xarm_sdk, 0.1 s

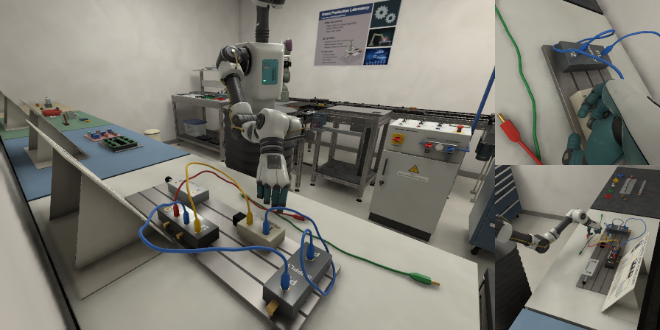R 624 -329 59, 0 0 -100, 88 -47 0, 13, tips 17 27 106, 17 67 108, 6 43 74, -10 41 66, -21 39 59. Base. Camera 1033 -638 385, -81 44 -38, 47 88 0
arm.set_servo_cartesian([623.9, -329.0, 58.8, -179.8, 0.0, 61.7])
arm.set_gripper_position(111)
arm.move_thumb(17.5, 27.3, 106.2)
arm.move_index(17.4, 66.5, 107.6)
arm.move_middle(6.0, 43.2, 73.9)
arm.move_ring(-9.8, 40.7, 65.6)
arm.move_little(-21.2, 39.5, 59.0)
base.move(0.0, 0.0, 0.0)

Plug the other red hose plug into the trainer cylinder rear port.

arm.set_servo_cartesian([597.4, -305.2, 68.9, -178.1, -2.5, 66.2])
arm.set_gripper_position(116)
arm.move_thumb(17.4, 27.1, 105.9)
arm.move_index(17.0, 66.7, 107.5)
arm.move_middle(6.0, 43.3, 74.1)
arm.move_ring(-9.8, 40.0, 65.9)
arm.move_little(-21.2, 38.8, 59.6)
base.move(0.3, 0.0, 0.0)
